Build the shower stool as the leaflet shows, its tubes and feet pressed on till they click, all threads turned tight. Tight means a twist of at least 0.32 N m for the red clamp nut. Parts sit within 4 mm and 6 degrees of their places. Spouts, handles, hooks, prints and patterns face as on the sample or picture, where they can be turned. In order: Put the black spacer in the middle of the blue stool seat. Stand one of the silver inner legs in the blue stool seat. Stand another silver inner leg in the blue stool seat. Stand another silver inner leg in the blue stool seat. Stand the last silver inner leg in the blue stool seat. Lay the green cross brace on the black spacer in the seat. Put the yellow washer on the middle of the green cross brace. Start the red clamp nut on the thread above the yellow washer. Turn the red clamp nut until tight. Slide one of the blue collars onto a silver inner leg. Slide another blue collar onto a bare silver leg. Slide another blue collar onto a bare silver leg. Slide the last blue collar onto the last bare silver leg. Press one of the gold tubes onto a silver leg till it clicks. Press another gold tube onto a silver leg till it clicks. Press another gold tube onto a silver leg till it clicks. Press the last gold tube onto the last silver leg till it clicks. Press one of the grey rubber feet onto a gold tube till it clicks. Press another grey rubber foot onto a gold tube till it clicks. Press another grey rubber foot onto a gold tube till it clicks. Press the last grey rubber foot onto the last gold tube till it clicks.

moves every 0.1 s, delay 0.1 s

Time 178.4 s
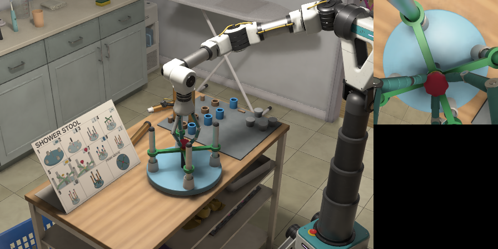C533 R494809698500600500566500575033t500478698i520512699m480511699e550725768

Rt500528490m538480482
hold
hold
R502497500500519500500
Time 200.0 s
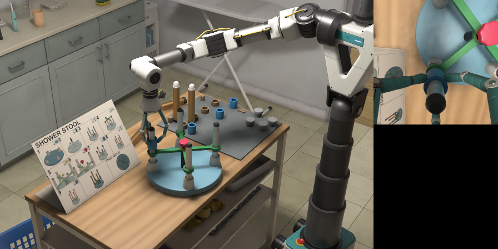C533 R462805694500600498546499411032t500477698i519511698m481511698e528728757

R502507500
hold
hold
R502499499t500515496i477487491m523486491
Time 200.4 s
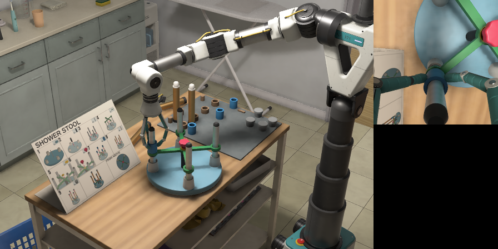C533 R462808694500600498546499411032t500477698i520511698m481511699e528728756

Rt500505499i492495498m508495498
R502499498t500499500i501500500m500501500
R502497498t500499500i501501500m499501500
R502489498t500499500i501501500m499501500
R502478499t500499500i501501500m498501500
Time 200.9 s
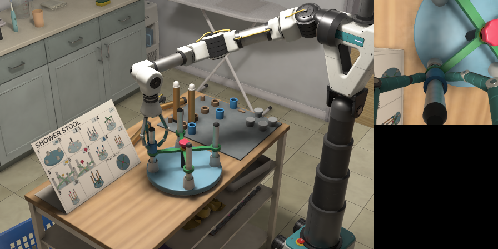C533 R462808693500600498546499411037t500474699i522512699m479512699e528728756

R502462499500500500500t500495500i505503500m494503500
R502449500t500489500i509506500m490505500
R502439500t500490501i508505501
R502434500t500496501m495503501
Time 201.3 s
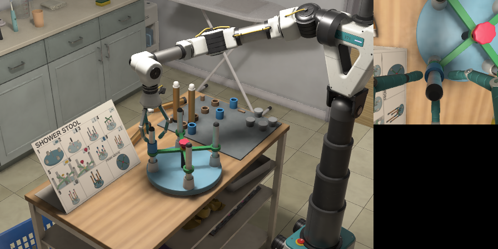C533 R462793693500600498546499411057t500464699i530517699m470517699e526723758

R503432501
R503432503
R504436511
R504444520500497500500
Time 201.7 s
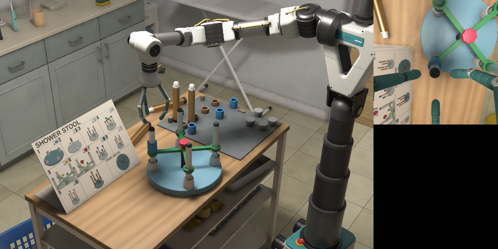C533 R462770694500600498546499411060t500464700i531518700m468518700e524714759

R505465531501491500500
R506488538501484500500
R507511544501480500500
R507526549500479500500
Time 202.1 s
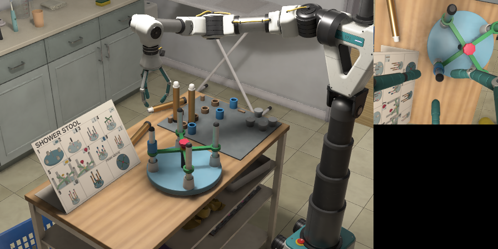C533 R463763706500600499558499419060t500464700i531518700m468518700e526711768

R508535552500480500500
R509539552500481500500
R511540551500481500500
R513541550500480500500
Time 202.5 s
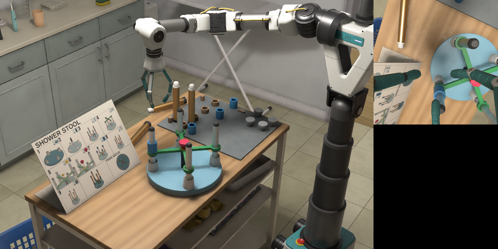C533 R466779726500600499578499437060t500464700i531518700m468518700e532712784

R517541549500480500500
R520541547500480500500
R524541545500480500500
R528541543500480500500
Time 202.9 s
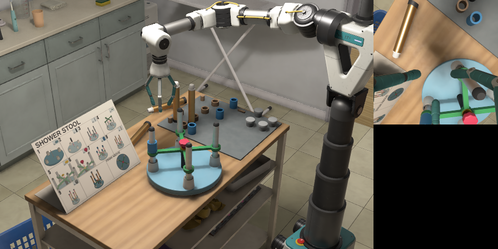C533 R471792740500600499589499455060t500464700i531518700m468518700e540709798

R532541541500480500500
R535541539500481500500
R537541537500481500500
R539540535500481500500
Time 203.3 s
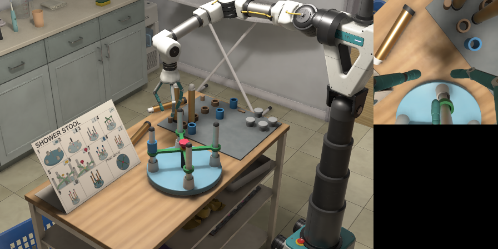C533 R482806754500600499597500477060t500464700i531518700m468518700e547701808

R541540534500481500500
R541539533500481500500
R539537532500482500500
R535534529500484500500
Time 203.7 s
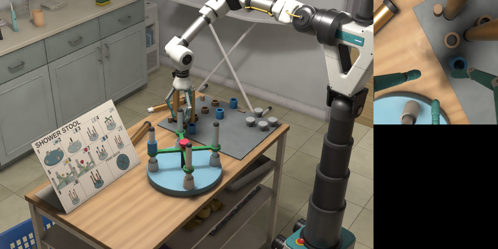C533 R495820766500600500600500499060t500464700i531518700m468518700e550693812

R528527523500487500500
R522520516500491500500
R513510509500495500500
R507504504
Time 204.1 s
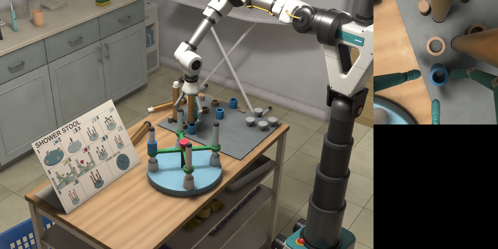C533 R503829773500600499599500512060t500464700i531518700m468518700e551691813

hold
hold
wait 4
R501499498
hold
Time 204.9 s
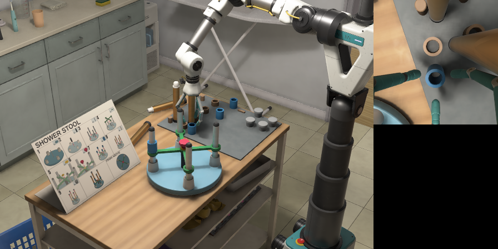C533 R503829773500600500599500512060t500464700i531518700m468518700e551691813

hold
hold
hold
R502507501
R501516501500499501500
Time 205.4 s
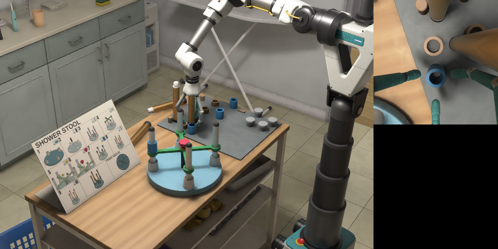C533 R503830772500600499599500512060t500464700i531518700m468518700e551692813

R502523501
R501522500
R501515500
hold
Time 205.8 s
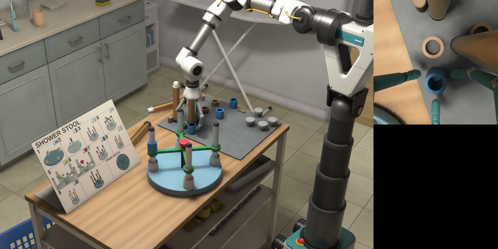C533 R503837773500600499599500513060t500464700i531518700m468518700e550697811

hold
hold
hold
Rt500506500i495497500m505497500
Rt500511500i490494500m510494500
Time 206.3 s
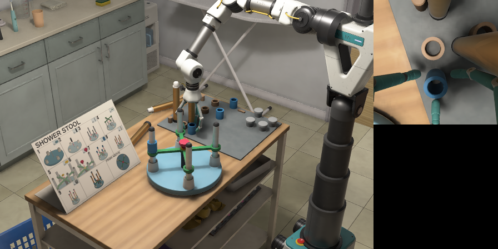C533 R503838773500600499599500513053t500468700i528516700m471517700e550698811

R502498499t500507500i494497500m506497500
Rt500511497i486492496m515492496
Rt500502500i498499500m502499500
Rt500508498i490494497m510494497
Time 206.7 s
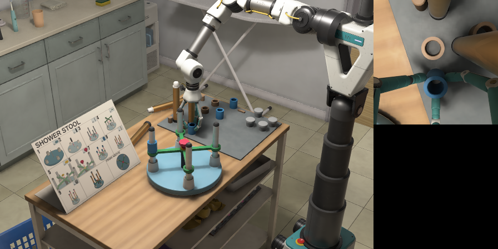C533 R503838773500600499599500513036t500475699i521512699m479512699e550698811

Rt500520494i475485491m525485491
Rt500531488i461478482m539477482
Rt500528490i465480484m534480484
Rt500524492i468482486m531481486
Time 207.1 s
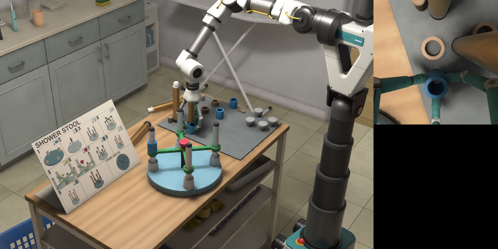C533 R503838773500600499599500513032t500478698i519512699m481512699e550698811

Rt500522493i470482487m529482487
Rt500521493i471483488m528482488
Ri472484488
Rt500520494m527483488
R502497499
R502489499
R502478498
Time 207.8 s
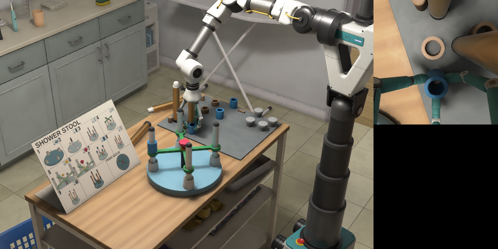C533 R503836773500600500599501513032t500478698i520512699m481512699e550697811

R504464491
R507455482
R511453468
R514457457
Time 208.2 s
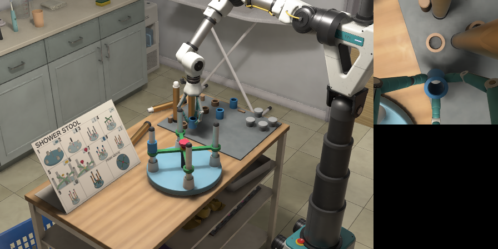C533 R504824768499600499599501513032t500478698i520512699m481512699e552689813

R516461449
R517464445
R517465443
R517465443
